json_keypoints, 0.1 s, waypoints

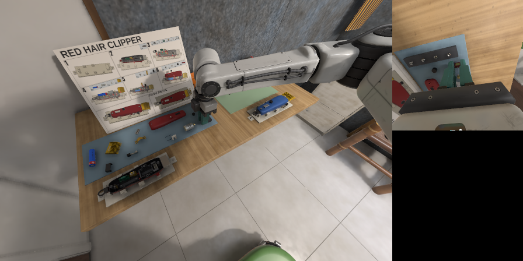R 806 -30 882, 0 1 -100, -100 2 0, 15. Base. Head -28 54. Camera 506 161 1300, 51 -27 -81, -47 -88 0
{"arm": {"points": [806.0, -31.2, 1001.6, 823.6, -30.8, 881.6, 788.7, -30.2, 881.5]}, "base": [0.0, 0.0, 0.000], "head": [-0.488, 0.950]}

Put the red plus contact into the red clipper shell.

{"arm": {"points": [806.1, -30.1, 1007.4, 820.2, -30.5, 887.3, 791.4, -30.0, 887.4]}, "base": [0.4, 0.2, 0.001]}
